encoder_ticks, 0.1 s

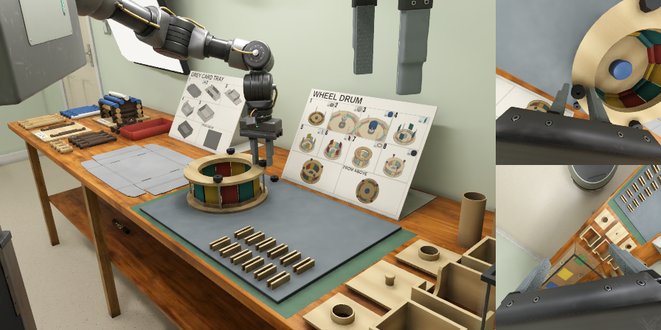R joints 124 32 -123 99 -72 26 153, 540 -284 471, 0 0 -100, 0 100 0, 110. L joints 49 48 -63 73 -76 -23 160, 494 441 117, 0 0 -100, -81 59 0, 34. Torso joints 904. Base. Camera 358 -732 552, 7 93 -35, 99 -10 -6
3457,2413,646,3179,1231,2339,3791,110,2602,2599,1330,2884,1183,1785,3865,34,904,0,0,2048

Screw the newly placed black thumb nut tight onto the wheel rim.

3457,2413,646,3179,1231,2339,3791,110,2602,2599,1329,2883,1183,1785,3864,0,904,0,0,2048
